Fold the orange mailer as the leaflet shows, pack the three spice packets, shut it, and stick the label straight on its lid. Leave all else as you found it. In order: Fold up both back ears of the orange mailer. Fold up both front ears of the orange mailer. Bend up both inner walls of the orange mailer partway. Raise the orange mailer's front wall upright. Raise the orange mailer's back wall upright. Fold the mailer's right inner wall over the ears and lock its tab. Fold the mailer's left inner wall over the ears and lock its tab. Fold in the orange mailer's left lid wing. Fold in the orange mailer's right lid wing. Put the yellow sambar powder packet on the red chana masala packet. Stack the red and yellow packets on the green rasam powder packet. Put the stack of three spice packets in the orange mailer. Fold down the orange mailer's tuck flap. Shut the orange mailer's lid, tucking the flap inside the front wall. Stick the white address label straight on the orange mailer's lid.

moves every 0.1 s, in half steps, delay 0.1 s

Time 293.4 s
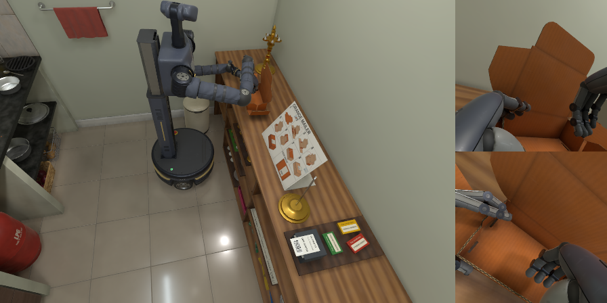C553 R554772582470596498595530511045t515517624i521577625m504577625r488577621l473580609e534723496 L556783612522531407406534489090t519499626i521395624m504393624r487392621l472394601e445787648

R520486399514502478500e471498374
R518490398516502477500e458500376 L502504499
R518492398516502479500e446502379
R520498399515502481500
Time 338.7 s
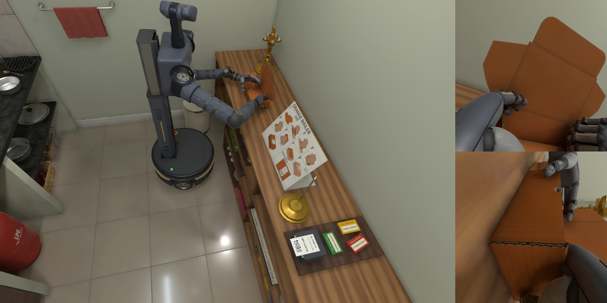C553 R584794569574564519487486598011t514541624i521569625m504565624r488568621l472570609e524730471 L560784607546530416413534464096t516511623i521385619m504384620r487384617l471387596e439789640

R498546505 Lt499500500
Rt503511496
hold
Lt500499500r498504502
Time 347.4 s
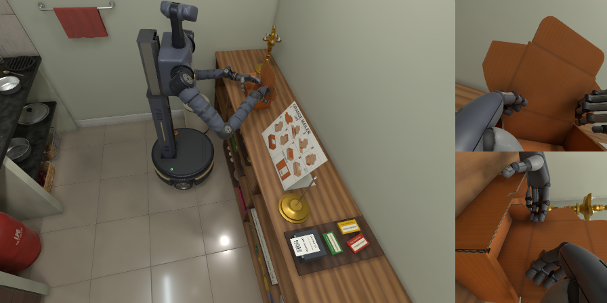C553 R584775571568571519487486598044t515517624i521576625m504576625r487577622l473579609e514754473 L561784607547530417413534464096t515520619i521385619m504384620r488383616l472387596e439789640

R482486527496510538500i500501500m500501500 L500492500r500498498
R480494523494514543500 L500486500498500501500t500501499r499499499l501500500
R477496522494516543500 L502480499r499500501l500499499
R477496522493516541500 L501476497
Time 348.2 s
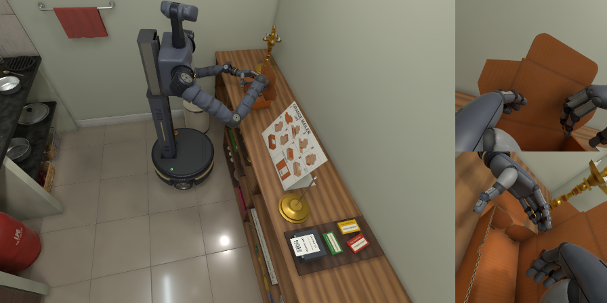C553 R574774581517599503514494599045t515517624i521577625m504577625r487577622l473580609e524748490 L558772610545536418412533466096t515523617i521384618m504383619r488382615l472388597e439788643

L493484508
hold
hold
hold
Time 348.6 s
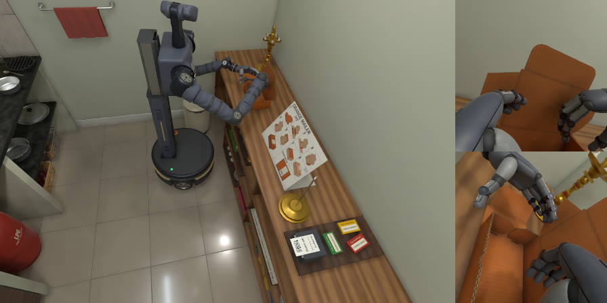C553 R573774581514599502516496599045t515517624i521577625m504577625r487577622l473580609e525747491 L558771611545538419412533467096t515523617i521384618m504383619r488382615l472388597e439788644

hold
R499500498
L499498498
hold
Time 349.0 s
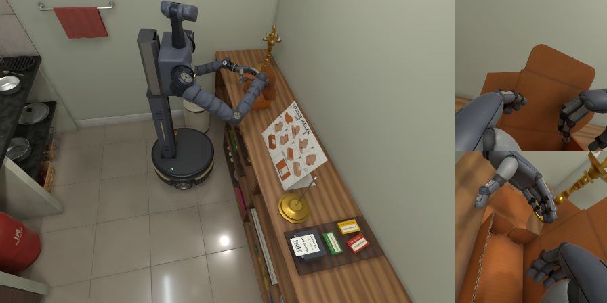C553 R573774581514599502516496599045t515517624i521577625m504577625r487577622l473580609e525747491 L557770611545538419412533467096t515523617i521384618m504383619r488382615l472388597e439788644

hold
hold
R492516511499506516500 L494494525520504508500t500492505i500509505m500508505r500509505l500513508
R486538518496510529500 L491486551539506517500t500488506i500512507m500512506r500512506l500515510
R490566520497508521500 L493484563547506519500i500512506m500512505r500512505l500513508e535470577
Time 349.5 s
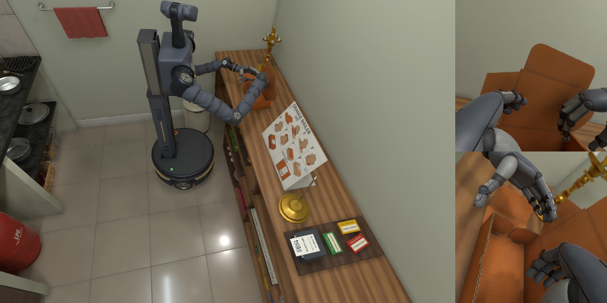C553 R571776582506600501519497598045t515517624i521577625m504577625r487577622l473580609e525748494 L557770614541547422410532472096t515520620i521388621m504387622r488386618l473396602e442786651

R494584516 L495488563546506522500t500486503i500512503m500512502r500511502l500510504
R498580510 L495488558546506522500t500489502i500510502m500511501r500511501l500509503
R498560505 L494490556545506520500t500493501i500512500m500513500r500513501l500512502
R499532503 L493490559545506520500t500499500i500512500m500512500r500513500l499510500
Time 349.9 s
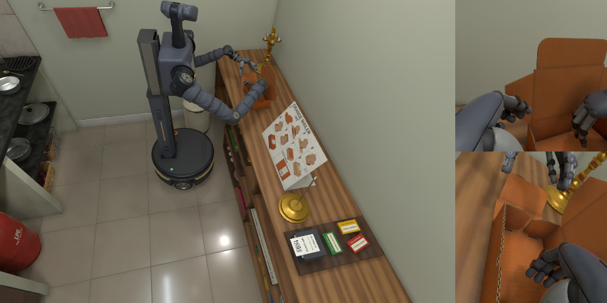C553 R570792585500600500522500598045t515517624i521577625m504577625r487577622l473580609e522754497 L555768628529576442404525485086t515504624i521403626m504403625r488402621l473413610e450777668

R501510502 L494492561545504520500t501500500i500511500m500512500r500512500
L499498563542502522500t500492500i500512500m500512500r500512500l500502499
L505510566533498522500t500488500i500511500m500511500r500511500l500501500
L519530571516488519500t500489500i500504500m500505500r500505500
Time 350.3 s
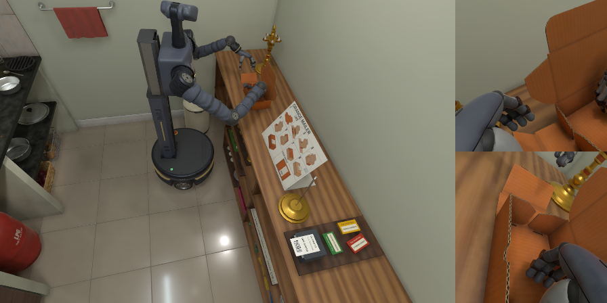C553 R570795586500600500522500598045t515517624i521577625m504577625r487577622l473580609e522755498 L554768643514594469401512494066t515499625i521418626m504418625r488417622l472420609e457765680

L529550570499478516500t500489500i500503500m500504500r500504500
L530566559490476511500t500499500i500502500m500501500
L525574539487482506500t500494500i500506500m500503500
L515572517487490502500i500501500m500501500l500499500
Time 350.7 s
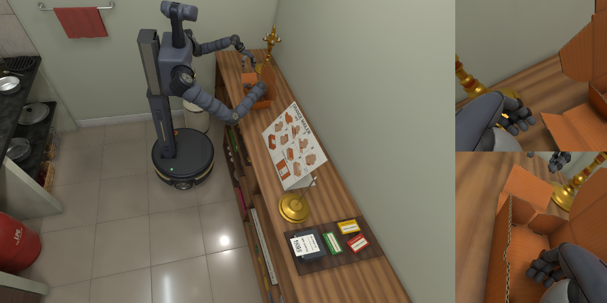C553 R570795586500600500522500598045t515517624i521577625m504577625r487577622l473580609e522755498 L560782657507594468402501479051t515489625i520424626m504423625r488423622l472421609e458766679

L507560501491496500500t500495500
L501536497495498498500t500496500i501500500
Lt500498500i500499500m500499500
L499500498i500499500
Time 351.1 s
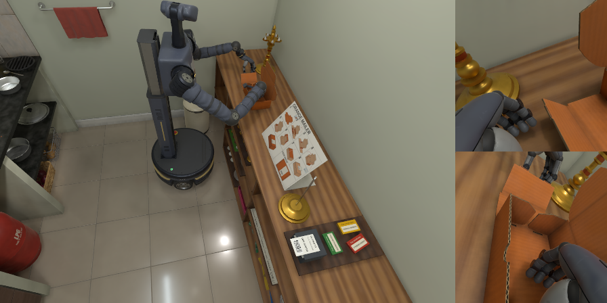C553 R570795586500600500522500598045t515517624i521577625m504577625r487577622l473580609e522755498 L560790657509593464403500477044t515484625i521424626m504424625r488423622l472420609e456769676

hold
hold
hold
R499516498 L503510483
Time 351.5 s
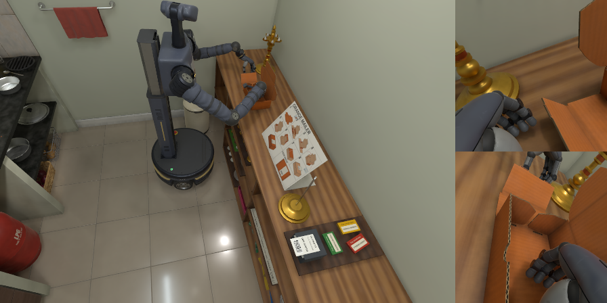C553 R570795586500600500522500598045t515517624i521577625m504577625r487577622l473580609e522755498 L560790657509593464403500477045t515484625i521423626m504423625r488423622l472420609e456770676

R497528495 L509522467
R497526495 L511526459
R499524494 L511524459503498496500
L515522457504494489500
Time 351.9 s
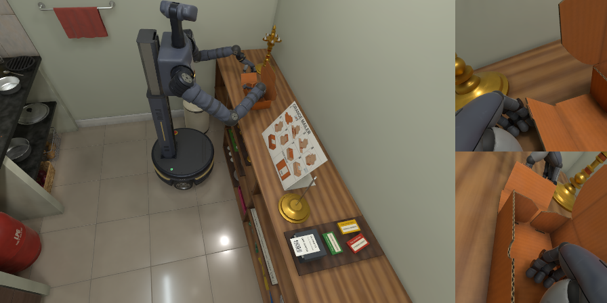C553 R570797585501600500522499598045t514517624i521577625m504577625r487577622l473580609e521756498 L562795649510593464403501476045t515484625i521423626m504423625r488423622l472420609e457773671

R499524494t501500501 L516516459505492482500
L509506473506498475500r500499500
L502500486509504467500
Rm500499500 L498498492509502464500
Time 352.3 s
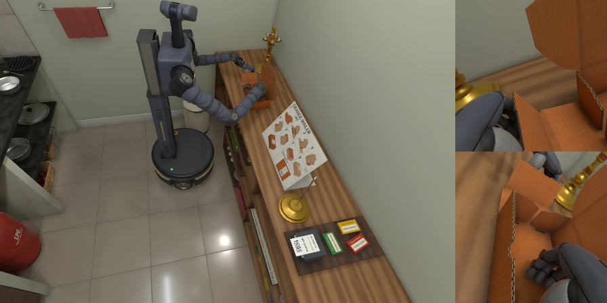C553 R570797585501600500522500598044t514518624i521577625m504578625r487577622l473580609e521756497 L564796643528591469405520475045t515484624i521423626m504423625r488423622l472420609e452778666

L497498490509496464500
Rt502498501 L499494485512488465500
Ri501500501 L500486482514486469500
L504472476516498474500
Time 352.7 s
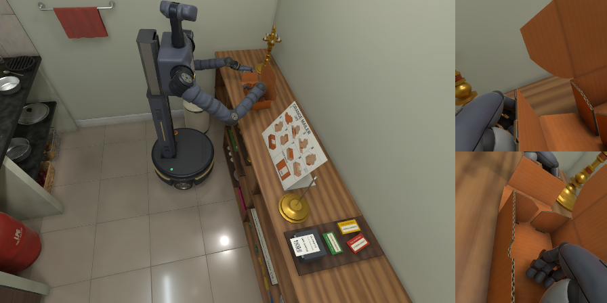C553 R570797585501600500521500598044t515518624i521577625m504577625r487577622l473580609e521756498 L565793641551583479415545472045t515483624i520423626m504423625r488422622l472420609e442784654

L507464472521510479500i501501500
L509464469526516481500
L512470465530518483500
Rt502498501 L513476463533516486500
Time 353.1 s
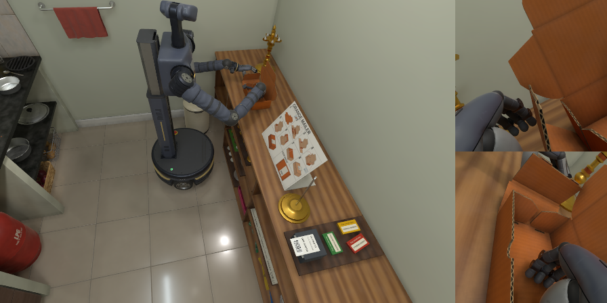C553 R570797585501600500522500598044t515517625i521576626m504577625r487577622l473580609e521756497 L566785635562578489421561490045t515483625i521423626m504423625r488422622l472420609e442784654

L511484463532514489500
Rt502497500i500500499 L511490463532516493500
L512492465534518497500
L512494470532520498500
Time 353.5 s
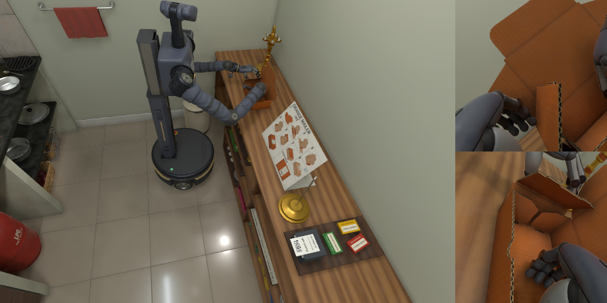C553 R570797585501600500522500598044t515517624i521577625m504576625r487577622l473580609e521756498 L569782627566575502426564518045t515483625i521423626m504423625r488422622l472420609e447783657

Ri499500500 L511494472531522500500
L509498473531522505500i501500499
Rt502497501m500501500 L510502475530520508500
L510504475530518508500
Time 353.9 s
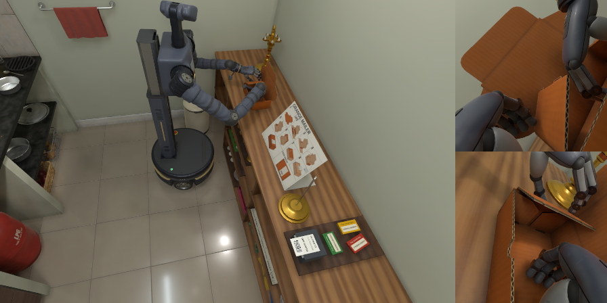C553 R570797585501600500521500598044t515517624i521577625m504576625r487577622l473580609e521756498 L570781622565576509429557541045t515483625i521424625m504423625r488422622l472420609e454778666

L509504478532520507500
Rt502496501 L508510485529524501500i500500501
L506516495524526495500
L505520497525520492500
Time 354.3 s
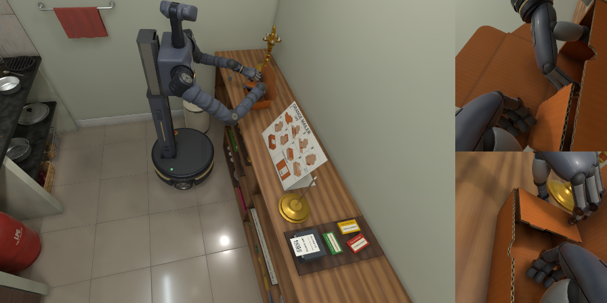C553 R570797585501600500521500598044t515518624i521577625m504577625r487577622l473580609e521756498 L571782619567573514437545563045t515483625i521423625m504423625r488422622l472420609e461771674

L503522496528512493500
L504516498519506498500
Ri501501501 Li500502500
Rt503495501
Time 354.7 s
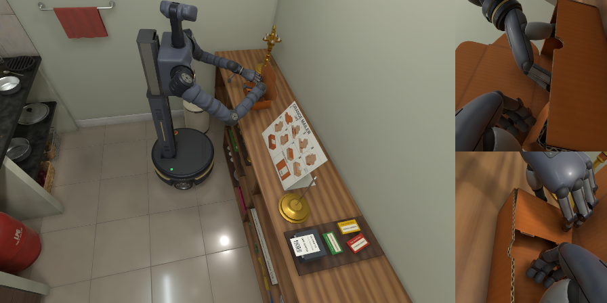C553 R570797585501600500521500598044t515518624i521577625m504577625r487577622l473580609e521756498 L572785619570569520443538573046t515483625i521422626m504423625r488422622l472420609e462769675

hold
hold
Ri500501500 L504510500512514501500t500496500i500501500m500504500r500504500l500504500
L506516499521528501500t500495500m500505500r500505500l500505500
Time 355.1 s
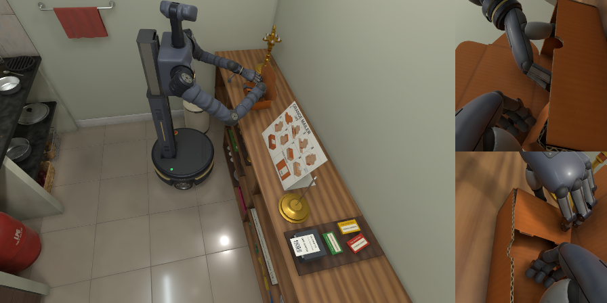C553 R570797585501600500522499598044t515518624i521576626m504577625r487577622l473580609e521756497 L572785618571568519445536576044t515483625i521423626m504424625r488423622l472421609e463767677

L506518504521532501500t500495500r500505500
L507518510514530502500t500495500m500505500r500505500l500505500
Rt502494501 L508516512512530503500t500496500i501500500m500505500r500505500l500505500
L508514512512526501500t500496500m499500500r500505500l500505500
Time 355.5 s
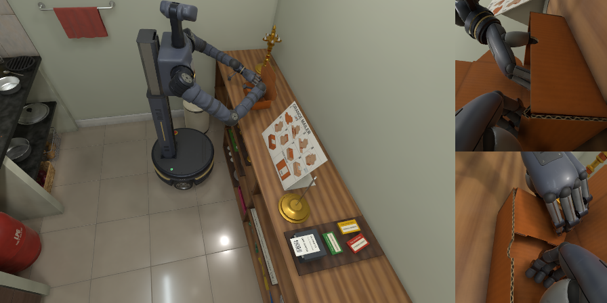C553 R570797585501600500521500598044t515517624i521576626m504577625r487577622l473580609e521756498 L573788619574566511465525590036t515477625i521423626m504429625r488430622l472428609e469753687

Ri500501500 L506512513511518499500t500496500m500498500r500505500l500505500
L503512512509512500500t500495500i500501500m500499500r500505500l500505500
L503512507509506500500t500495500i500501500r500505500l500505500
L504510503511500499500t500495500i500501500m500501500r500502500l500505500
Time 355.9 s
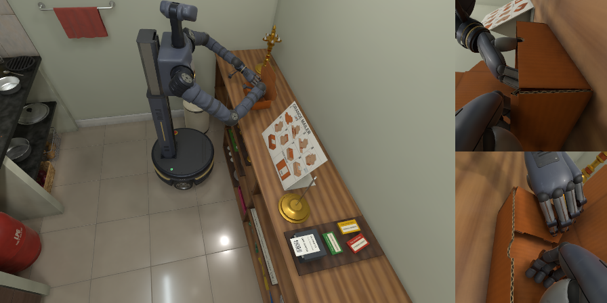C553 R570797585501600500521500598044t515518624i521577626m504577625r487577622l473580609e521756498 L573790621576565508474518595032t515471625i521421626m504427626r488435622l472434609e472745690

L503512501509498500500t500496500r500500499l500505500
Rt502493501 L503514501506498499500t500495500l500506500
L502512499505498497500t500496500l500506500
L503510496503498496500t500496500r500500501l500506500
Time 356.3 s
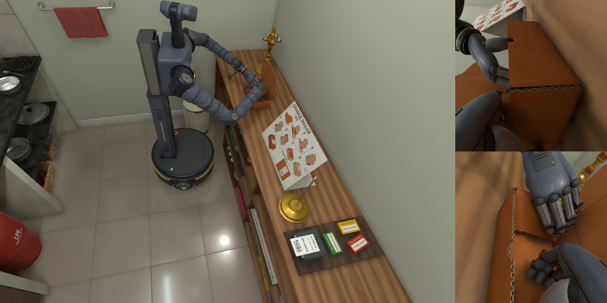C553 R570797585501600500521500598044t515518625i521577625m504577625r487577622l473580609e521755498 L573791621577563512474514596027t515466625i521421626m504427626r487433621l472441609e471748689

L503512496t500495500r500499500l500506500
Rt502493501 L502518499t500498500l501500500
L503522501t501487495i500508499m500504499r500498500l502485499
L503524501t504474488i499515497m500508497l504485499
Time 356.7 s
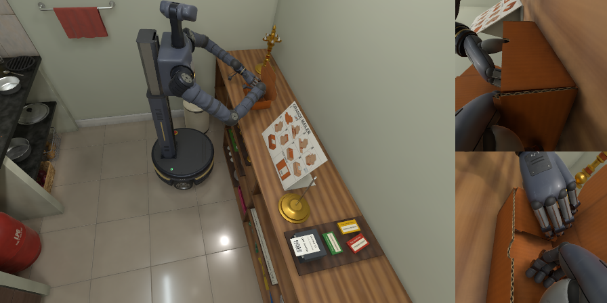C553 R570797585501600500521500598044t515518625i521577626m504577625r487577622l473580609e521755498 L573792621578561513474514595024t514464625i521423625m504427625r487432621l471440610e471750688

Rt503492500 L503522501t506466482i499520496m501511497r500501500l502489499
Li499515497
Lt506468483i500512497m500508498r501505499l500501500
Lr501505499l500502500
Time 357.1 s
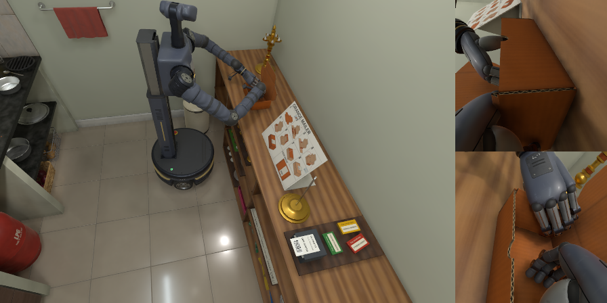C553 R570797585501600500521500598045t515517624i521577625m504577625r487577622l473580609e521756498 L573793621576564515471513595012t512460623i520432624m504433624r487433621l473429609e471750688

hold
Lt508468484r500502500
L502518499t507471486i500508498m501506498r500501500l500501500
L502526499t507477490i500505499m501504499r499500500
L502534499t506482492i500502499m500503499
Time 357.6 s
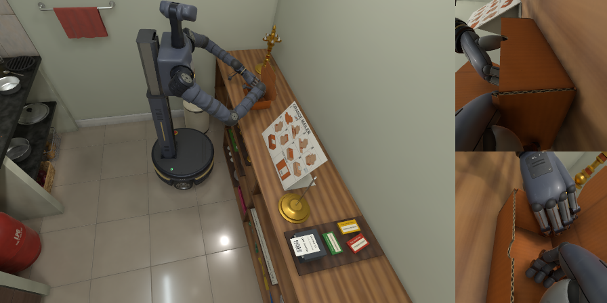C553 R570797585501600500521499598045t515517624i521577625m504577625r487577622l473580609e521756498 L573793621576563515471513595012t512460623i521433624m504433624r488433622l473431609e471750687

L502544499t505485494m500502499
L503552501t504487495i500501500m500502500r501501500
R503524496499500503500 L503554501t505488496i500499500m500501500r501500500
Rt503493501 Lt506489497i500498501
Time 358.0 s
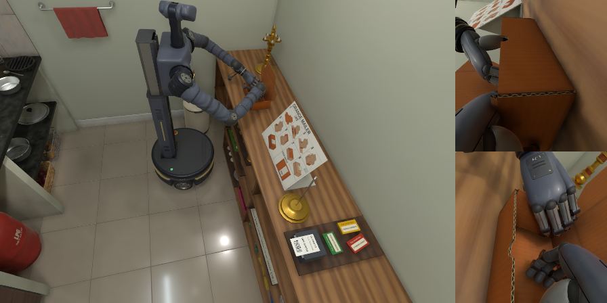C553 R569797585501600500521499598045t515517624i521577625m504577625r487577622l473580609e521756498 L573794621575565514471514595014t509462623i521433624m504433625r488433622l473431609e472750687

hold
Ri500500499 Lt507489497
Ri499500500 Lt507489497i500499500m501500500
L505540506502506490500t507486496i500501500m500501500
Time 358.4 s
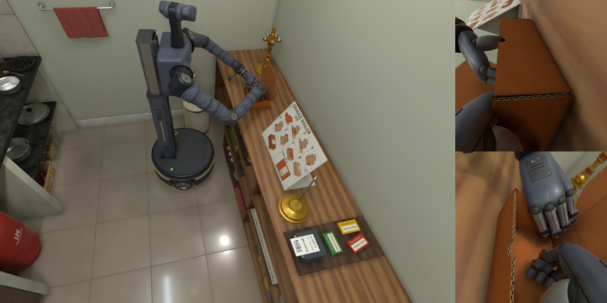C553 R569797585501600500521500598045t515517624i521577625m504577625r487577622l473580609e521756498 L573795620574566514471513595016t509463624i521431625m504433625r488433622l473431609e472750687

R503524496i500500501 L505530506t508476490i500507498m500504498r500501499
L505516506t510468485i499511497m500506498r500502499
Ri501500500 L504506505r500503499
L505496502t509468485i500510497m500507498l500502500
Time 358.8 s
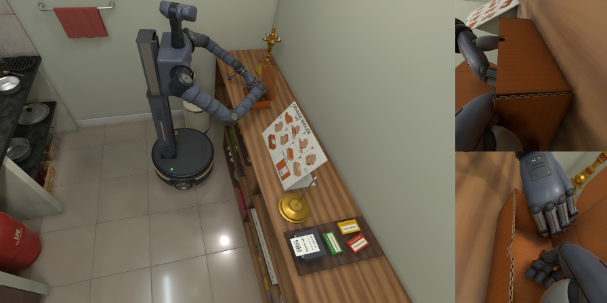C553 R570797585500600500521500598045t516516624i521576625m504577625r487577622l473580609e521756498 L573794621574566515471511595011t511460623i520434624m504434624r488433621l473431609e472749688

Rt501494501 L504492500r500504499
L504492498t506470485i500508498
Rt500495501i499502500 L503492496i499505499r500504499
Rt500496501 Lt503472485r500504499
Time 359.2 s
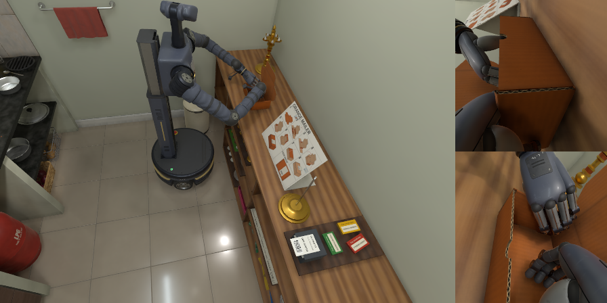C553 R570797586500600500521500598046t517515625i521575625m504577625r487577622l473580609e521755498 L573793622575564515471512595005t514458623i521439623m504436624r488434621l473432609e472749688

Rm500500501 Lt503470485i500505499m501506498l500502500
Rt499502499i500500501 Lt502470485
Rt499508499i500497500m500499500 Lr500504499
Rt499513498i500495500m500498500 Lt501470484
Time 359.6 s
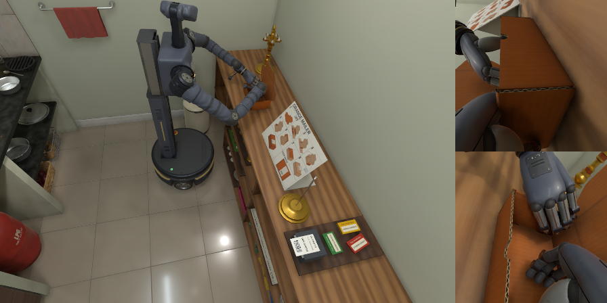C553 R570797586500600500521499598046t516515625i521576625m504576625r487577622l473580609e521756498 L573793622576563514472512595005t514458624i521439623m505437624r488435621l473433609e472749688

Rt499512499
Rt499510499i500496500 Ll500502500
Rt499505499i500497499m500500501 L501500497t500472486i499503499
Rt499501500i500498500m500501500 L501510497t499475488i500501500m500504499
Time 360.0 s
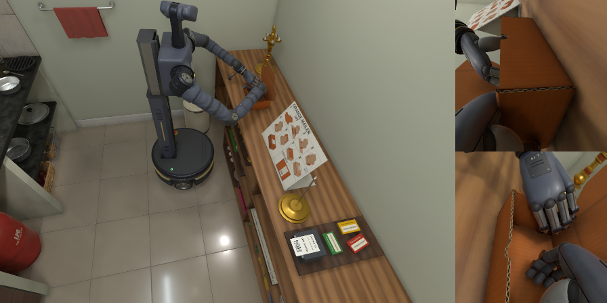C553 R570797586500600501522499598039t516521624i521575625m504575625r487577622l473580609e521756497 L573793622576563514473512595005t514458624i521439623m505437624r488435621l473433609e472749688

Rt499500500i500499500 L501522497t498477489i500499500m500503499
Rt499498500m500501500 L499532498t497479490
Rt500498501 L499540498t497480491i500498500m499502499r501503499
Rt500497501i501501500 L500546500t505480492i499500500r500502500
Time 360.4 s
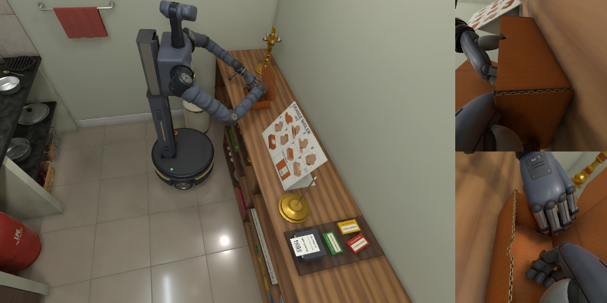C553 R569797585500600501522499598039t516521623i520575625m504576625r487577622l473580609e521756497 L573794621575565513472514595006t511459624i521438623m505437624r488435621l473433609e472749688

L500552500t506481492
hold
L501550502t507481493
Ll500501500
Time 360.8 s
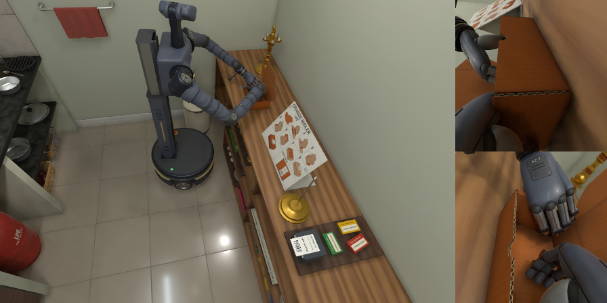C553 R569797585501600500522500598039t515522624i521576625m504576625r487577622l473580609e521756498 L573795621575566512472514595006t510459624i520438623m504437624r487435622l472433609e473749688

hold
Rm500501500 L501548502t505486495m500501500
L501540502503502492500t502495499r500501500
L501530502504502494500t500501500i500499500m500499500r500499500l500499500
Rt500496501 L501516502502500495500t501502500i500498500m500498500r500498500l500498500
L501502502502500495500t501503500i500496500m500496500r500496500l500496500
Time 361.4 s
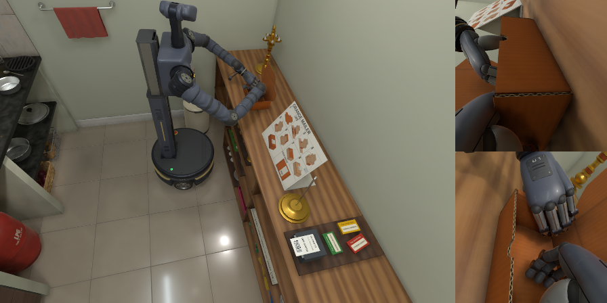C553 R569797585500600500521500598039t516521624i521575625m504577625r487577622l473580609e521756497 L573795621573567512471514595009t509461624i520438623m504437624r487434622l472432609e473748688

L501492502502500495500t501503499i500495500m500495500r500495500l500495500
L501482502t503519500i500485502m500487501r500489500l500488500
L501470502t504518500m500490501r500492500l501492500
L504456503t504514501i501492502m500495501r500497500l501497500
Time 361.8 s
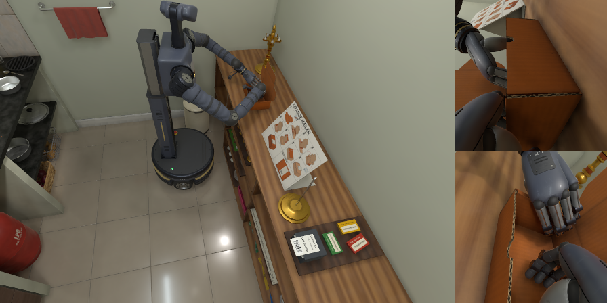C553 R570797585500600500521500598039t516521624i522575625m504576625r487577622l473580609e521756498 L573789621575565513472514595039t512478624i520423625m504424625r487424622l472421610e472747689

L504442500i501500500r500501500
L504438500t502502500i501504500
L503462501i500503500
L503490501
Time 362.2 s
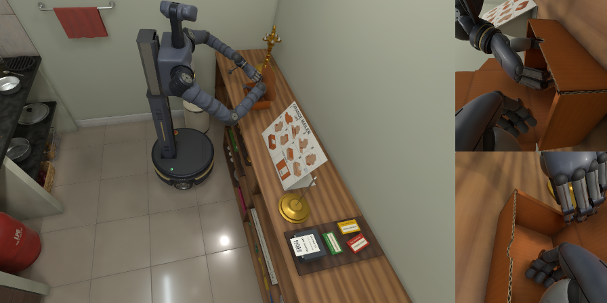C553 R570797585500600500521500598039t516521624i522575625m504577625r487577622l473580609e521756498 L573779621575565513472514595040t515481624i521426625m504425625r487425622l473423610e473742691

L503502501
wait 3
L504504500
L506506499
L506506499
